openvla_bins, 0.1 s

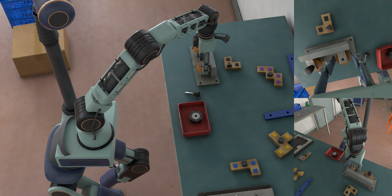R 240 -143 2042, 5 60 80, 9 79 -60, 62. Base. Camera 2455, -7 -60 -80

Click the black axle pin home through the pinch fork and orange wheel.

128 123 121 128 128 128 114 128 128 128
